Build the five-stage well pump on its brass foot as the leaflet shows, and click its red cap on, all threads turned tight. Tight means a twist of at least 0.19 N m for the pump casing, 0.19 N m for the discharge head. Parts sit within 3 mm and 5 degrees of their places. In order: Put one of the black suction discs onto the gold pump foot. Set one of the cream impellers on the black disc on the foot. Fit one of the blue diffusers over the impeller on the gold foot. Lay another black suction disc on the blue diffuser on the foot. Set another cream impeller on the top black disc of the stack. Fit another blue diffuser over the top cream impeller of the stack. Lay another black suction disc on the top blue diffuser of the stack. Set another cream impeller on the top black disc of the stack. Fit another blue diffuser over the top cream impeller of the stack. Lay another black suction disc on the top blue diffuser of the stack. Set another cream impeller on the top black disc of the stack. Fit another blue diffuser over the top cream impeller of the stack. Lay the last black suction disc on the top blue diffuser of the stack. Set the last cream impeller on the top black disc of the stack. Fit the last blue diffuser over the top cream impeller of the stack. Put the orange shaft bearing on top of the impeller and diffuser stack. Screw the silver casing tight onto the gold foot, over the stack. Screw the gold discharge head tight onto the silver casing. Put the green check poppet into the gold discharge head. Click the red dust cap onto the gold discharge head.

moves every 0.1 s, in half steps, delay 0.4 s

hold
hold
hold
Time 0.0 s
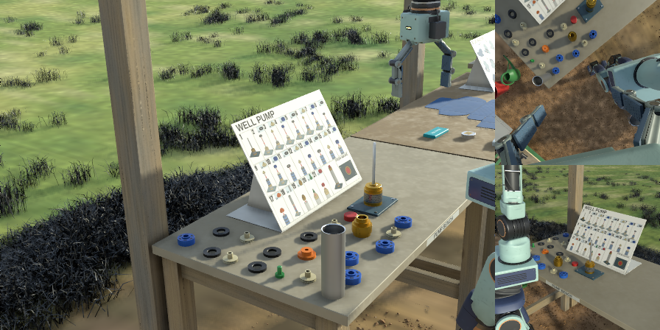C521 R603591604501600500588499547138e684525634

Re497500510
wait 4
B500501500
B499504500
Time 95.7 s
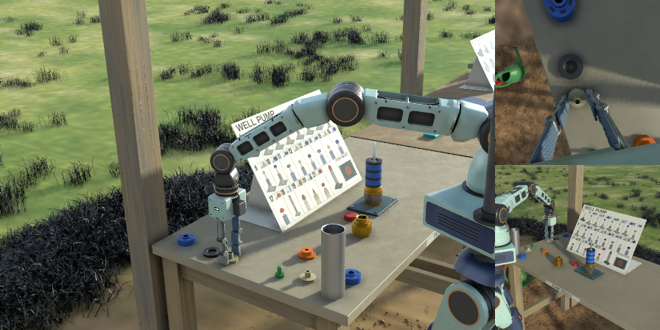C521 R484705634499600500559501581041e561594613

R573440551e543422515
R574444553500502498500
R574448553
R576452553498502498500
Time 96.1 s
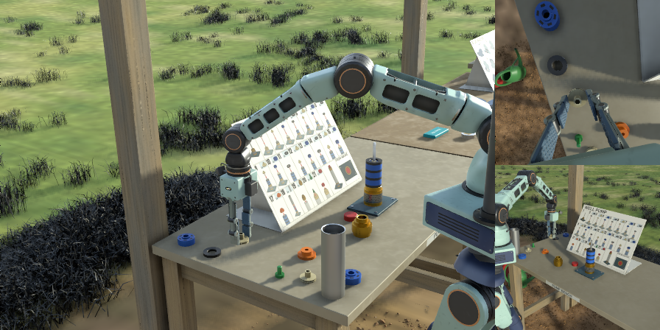C521 R493694641498600500559501581041e566581615

R580452556
R576454555500502498500
R578456557
R580458558500502498500
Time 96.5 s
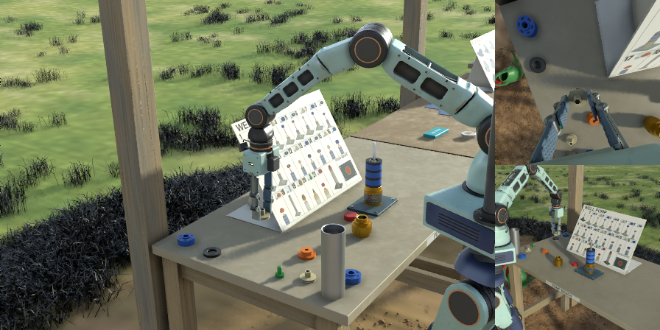C521 R509682652498600500560501580041e577564619

R580460558
R580460558500504498500
R582462558
R584464558
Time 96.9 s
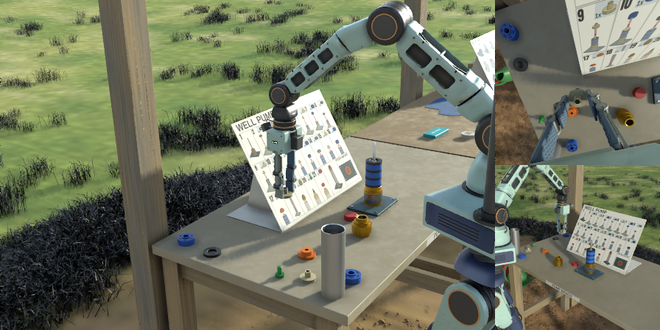C521 R527672664498600500561501579041e589553623

R582468558498502500500
R582470558
R582470560500502498500
R584472560
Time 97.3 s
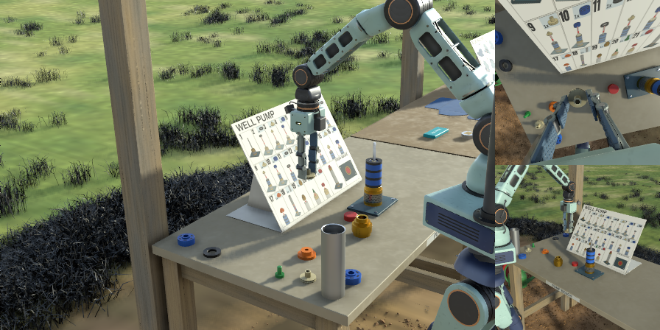C521 R545663677498600500563501578041e600545627

R582476558500502498500
R586478560e527494513
R585480562500502500500
R584484560
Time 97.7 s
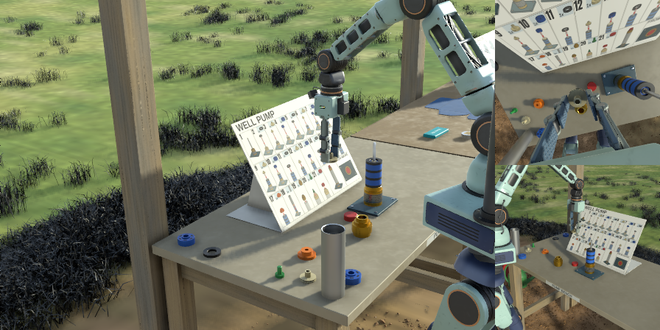C521 R563656689498600500564501577041e610541630

R578490555
R569496548502502500500
R556502541
R541502531
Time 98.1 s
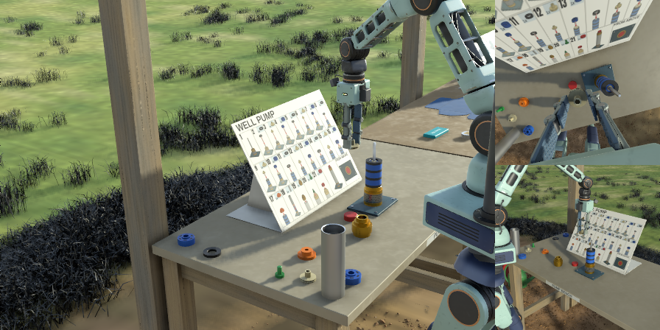C521 R582651702498600500565501576041e617540634

R522502517500500498500
hold
hold
hold
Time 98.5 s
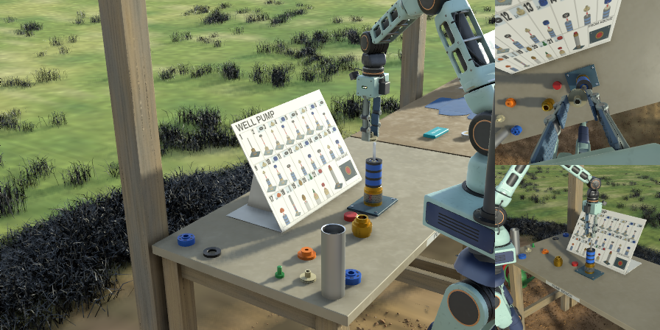C521 R598650714498600500565501576041e622541639

R500510500500502500500
R500520498
R498524498
R498524500502500502500
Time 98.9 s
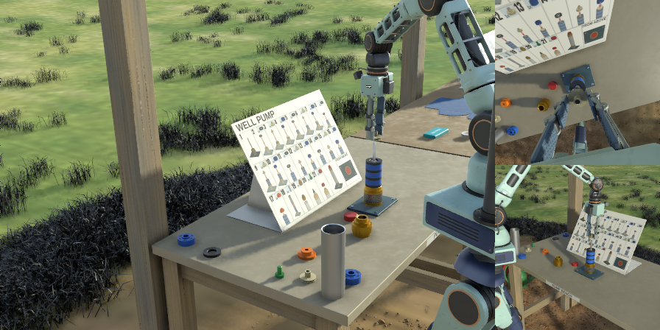C521 R600650715499600500565501576041e622541640

R500530500
R500538500
R500544500
R500546500
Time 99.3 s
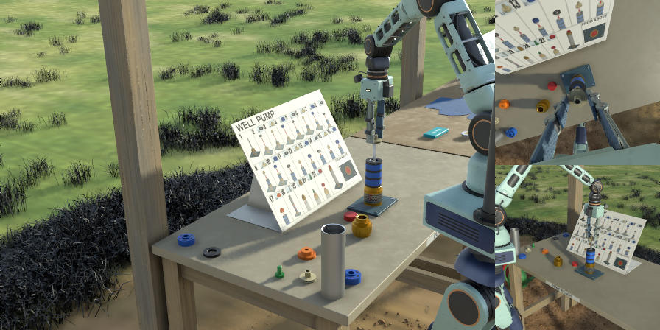C521 R600653715499600500566501575041e622542641

R500538500
R500528500
R500520500
R500514500500502500500
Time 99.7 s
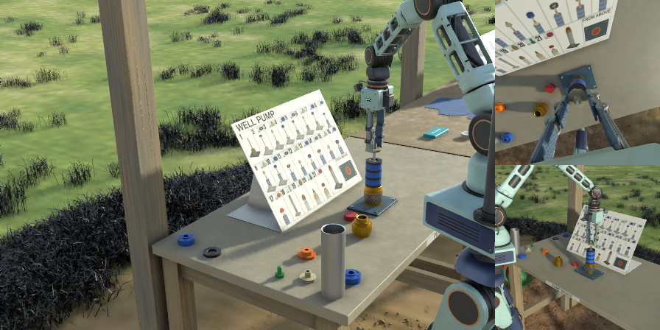C521 R600661715498600500566501575041e621544644

R500506500500514500500
R500506500500522500516
R500506500500516500500
hold
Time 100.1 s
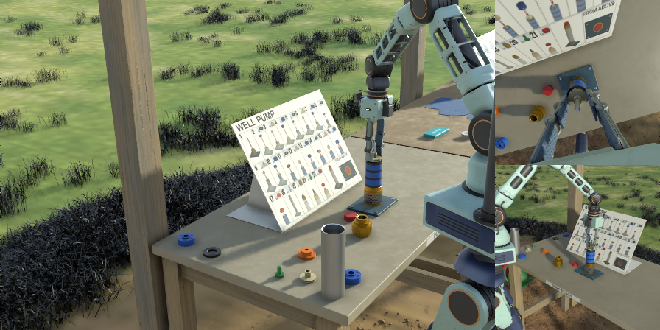C521 R600668715498600501566501575041e620547646

hold
hold
hold
R500500500500502500500
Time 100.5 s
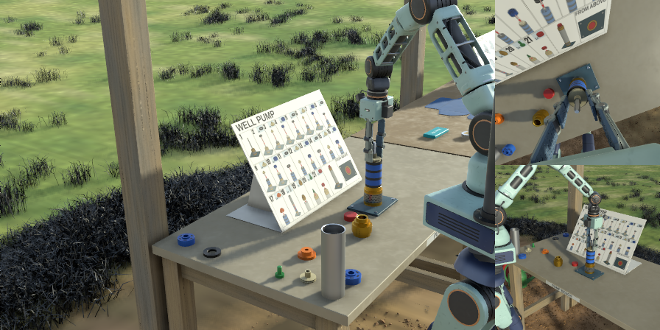C521 R600668715498600501574501568041e619547646

hold
hold
R500500500
hold
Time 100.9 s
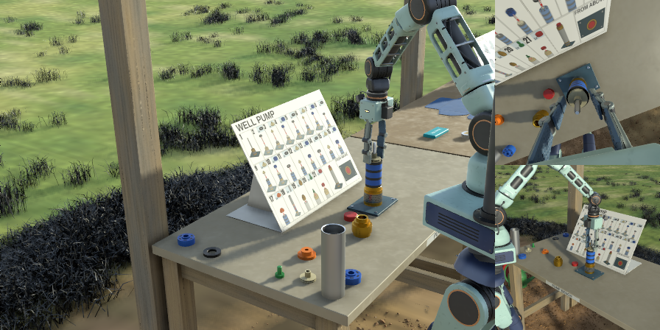C521 R600669715498600501574501567058e619547646

hold
R483480506
R465458510
R442450499
R423452485
R413460472
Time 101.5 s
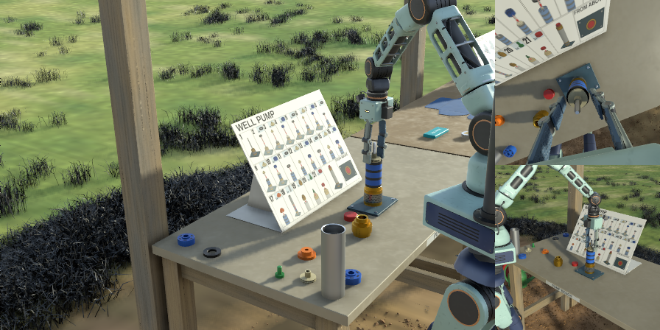C521 R600669715498600501574501567057e619547646

R406468461
R405476455
R405482451500500500517e461504471
R403490449
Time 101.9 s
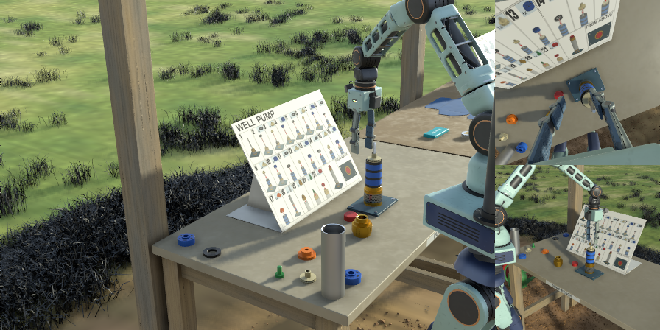C521 R588659714498600501574501567058e615546643

R405496447
R403498447
R407502447502498502500
R404504445505496507500
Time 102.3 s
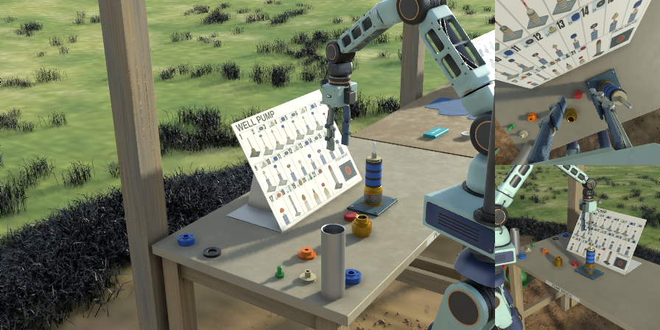C521 R567653705498600501575501567058e608546636

R405506447509494509500
R403510447511492511500
R403514449513492514500
R405518451513492514500
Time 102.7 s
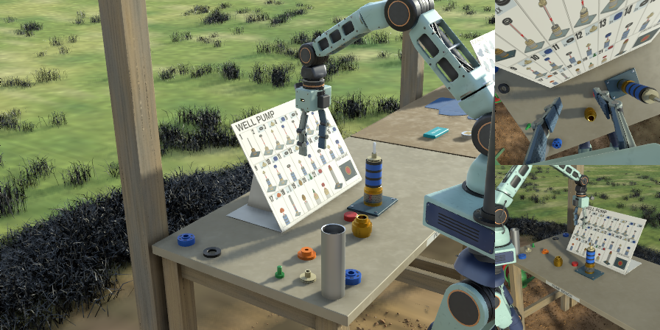C521 R546653694498600502574500567074e600548631

R403520451513490514500
R405524453512490516500
R405526455514490516500
R406530457514490516500
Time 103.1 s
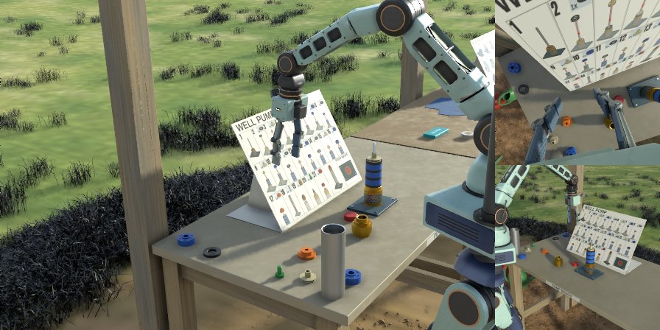C521 R525655682490599509571500571074e593550625

R402534459514490518500
R403538465514490518500
R405544467512490517500
R408550473512490517500
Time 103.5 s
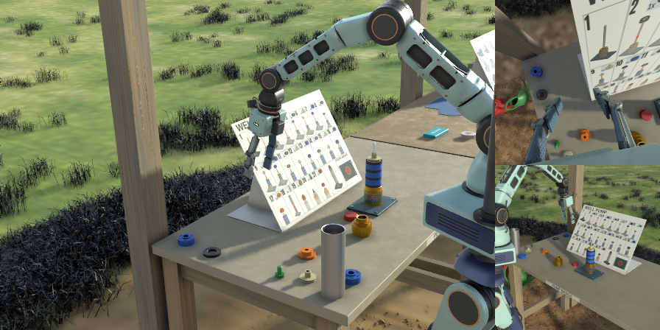C521 R504660672479596518565500576074e585554619

R410556480512492517500
R411562486510492517500
R416566494510492515500
R425568505509492513500
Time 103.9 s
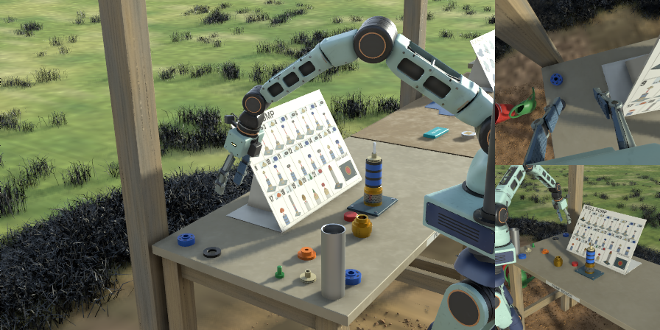C521 R483668663467591525559500580074e576564613

R436564511507494513500
R452558517505496511500
R466546516505496509500
R484524512
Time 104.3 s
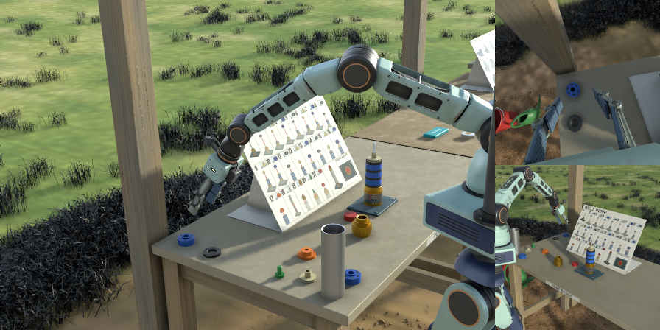C521 R463682660455584529554500584074e565581610

R497506508
hold
hold
hold
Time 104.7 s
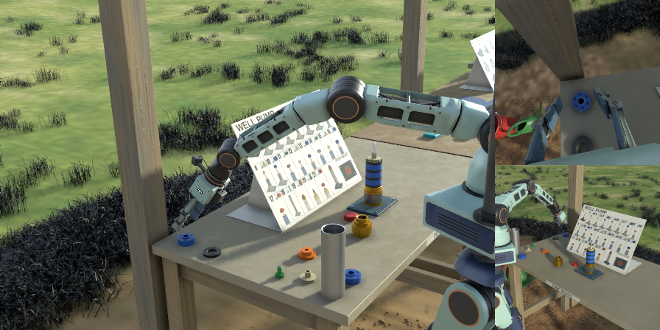C521 R452694662448580531551500586075e560598612

hold
R500500502
hold
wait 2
R502524500
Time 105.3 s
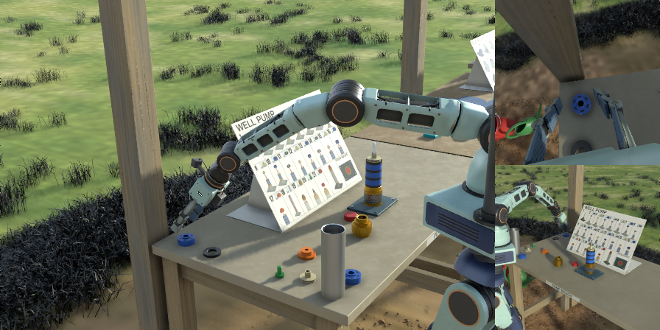C521 R451695663447579531551500586075e560599613

R502544500
R502548502
R500536502500500500467
R500524500
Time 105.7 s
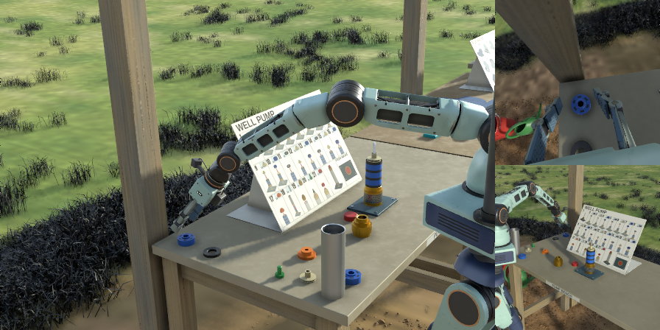C521 R451695663447579531551500586074e560600613

R500516498
hold
R500502500
hold
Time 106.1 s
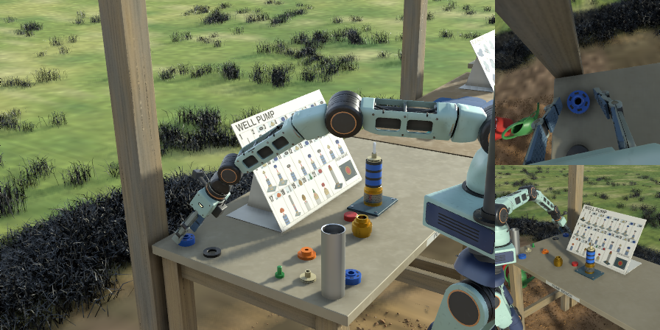C521 R451704663448579531551500586072e559606613

hold
hold
hold
hold
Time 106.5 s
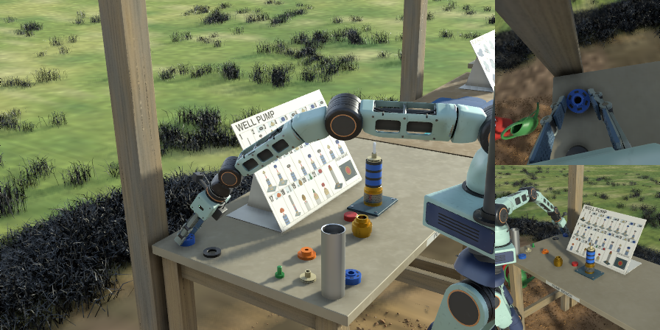C521 R451706663448579531551500586051e559608613

hold
R500502498
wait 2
R513484493
R527464489
R540444484
R550438484
R560432489
R571426496
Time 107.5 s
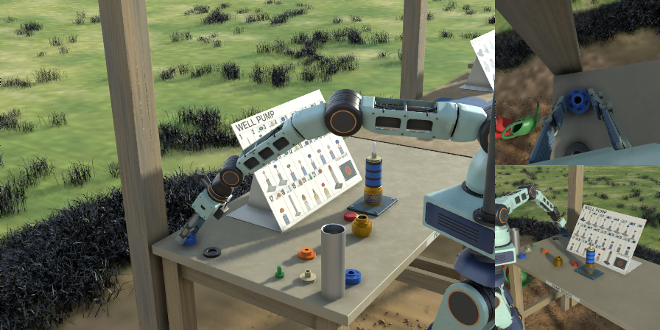C521 R454702662447579531551500586051e560601612

R578426501500502498500
R582432507
R583440514
R584442520
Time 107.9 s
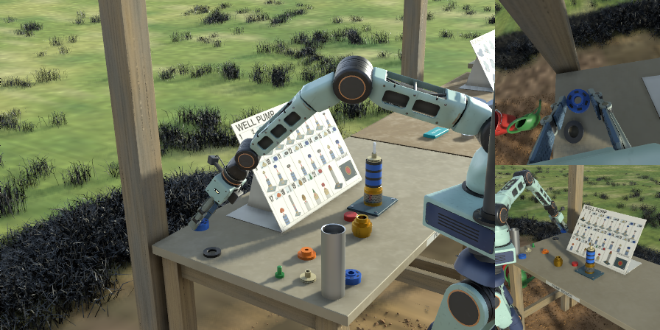C521 R465690659447579531551500586051e564584609

R586446526
R589450528498502498500
R591452533
R590456537500502498500
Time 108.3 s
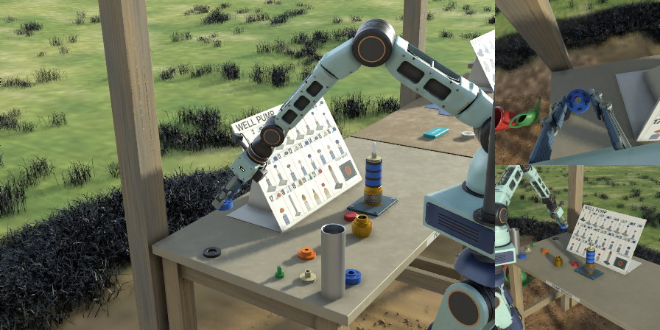C521 R483676661447579532551500586051e575563608

R592460541
R590464541500502500500
R591466545
R591468545
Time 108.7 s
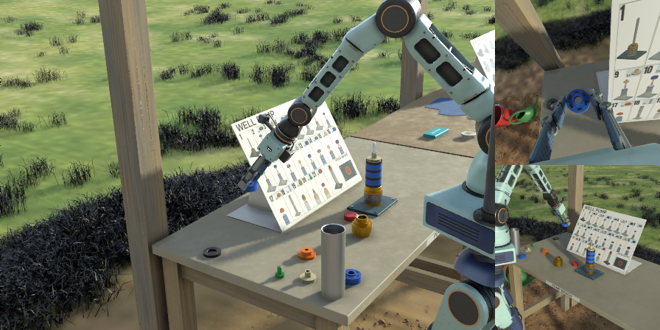C521 R503665667448579532552500585051e590548613

R589472545498502498500
R587476546
R585478546500502500500
R582480544
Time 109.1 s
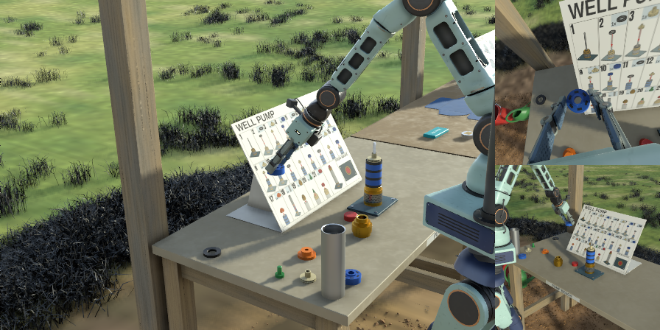C521 R526656677448579533553499585051e612537621

R582484544
R579486545
R585488548500502500500e580500521
R587488548e579502515
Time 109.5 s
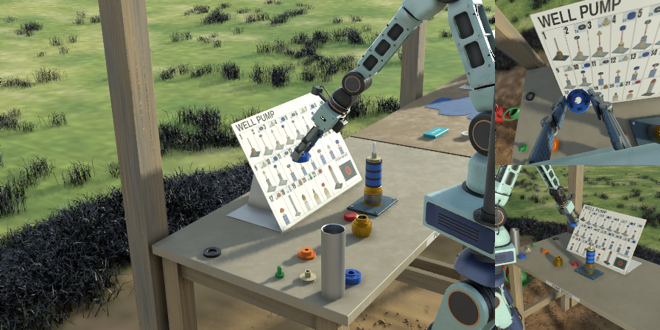C521 R542652685449579534554499584051e625534626

R591490549498502500500
R595492551
R597494553500502500500
R595498549
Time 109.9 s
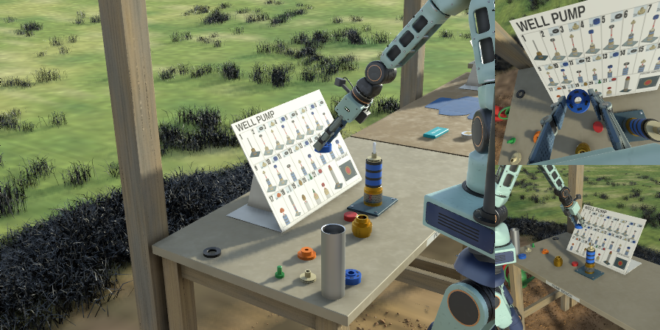C521 R560649694449579534554499584051e643533631

R593502545
R582504538
R569504532
R556506525
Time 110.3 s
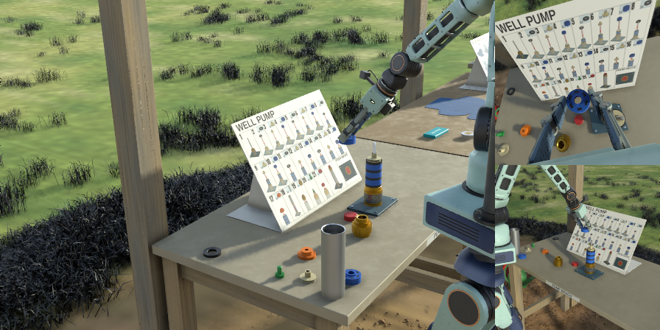C521 R580647705450580534555499584051e662535634

R539506515500502500500
R519502506
hold
hold
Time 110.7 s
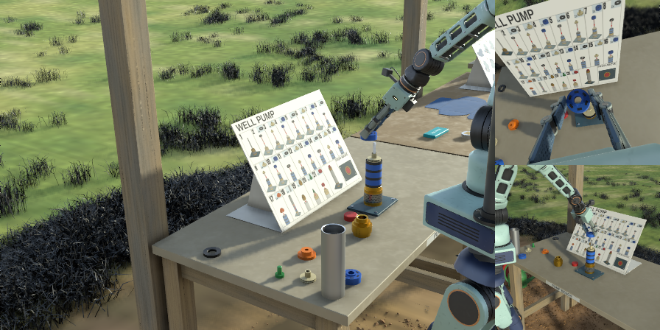C521 R597648713450580534555499584051e677540635

hold
R498510500
R498520500
R498526500
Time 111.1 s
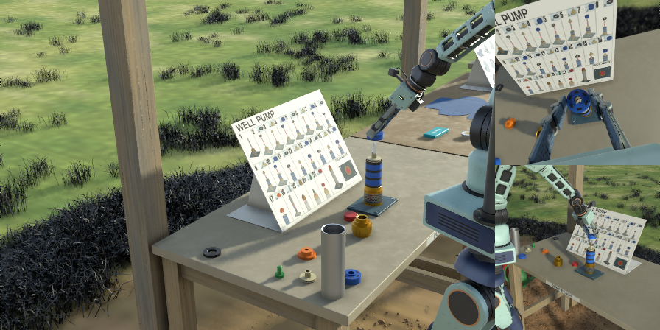C521 R601649714450580534556499583051e681542635

R500528500
R500548500
R500566500
R498556500500506500500
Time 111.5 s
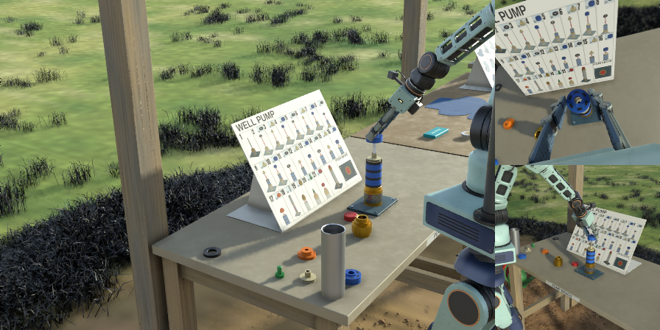C521 R601652714450580534556499583051e680542636

R498530502500512498500
R502510498502520498500
R505508494500524500500
R502510496498524500500
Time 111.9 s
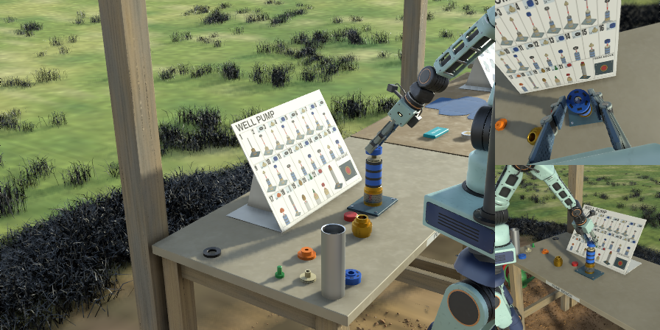C521 R601663714450580534556500583051e680547643

R496508502498522500500
R496508500498518498500
R498510500500516498515
hold
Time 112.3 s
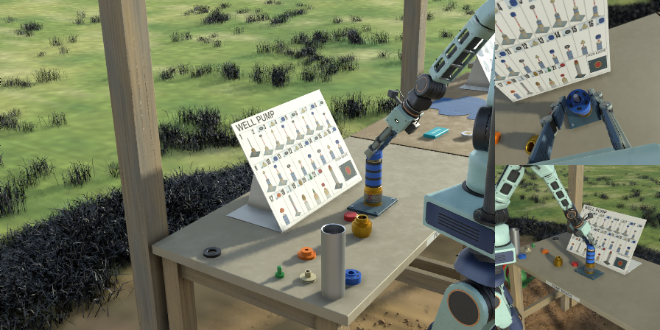C521 R601665714456579543569499572051e669542643

hold
hold
hold
R500500500
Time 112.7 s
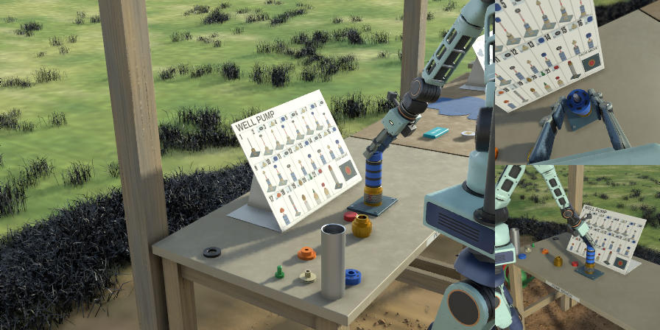C521 R600666713462579548577498564054e661540642

hold
hold
hold
R485478508
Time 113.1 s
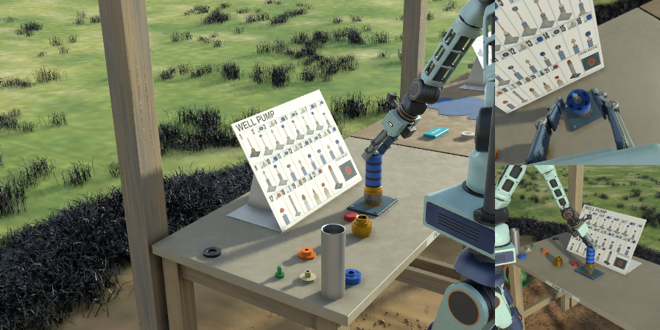C521 R600667714462579547577499564066e660540643

R466458514
R443450506498500498500
R428454492496498498500
R416458478496498498500
R413468468496498498500
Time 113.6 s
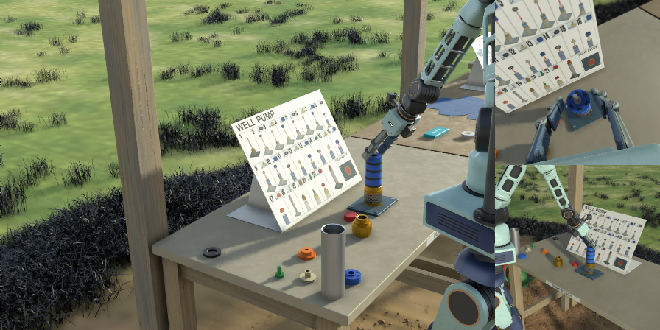C521 R599665714462579547577499564066e659539642

R408476461496496496500
R410484457496496496508
R411490453496496498500
R407494449496496498500
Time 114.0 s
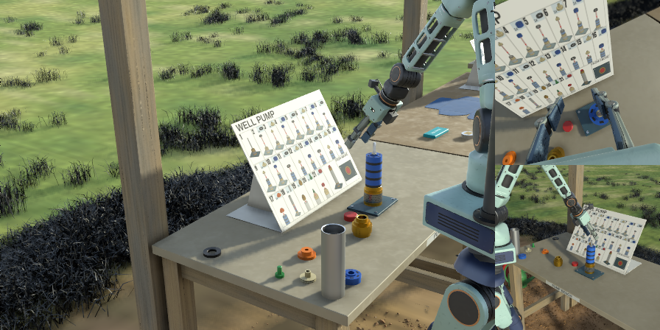C521 R585655713463581545576499565066e646534634

R407500447494494495500
R408504445494494495500
R410508445494496495500
R412510446496496496500
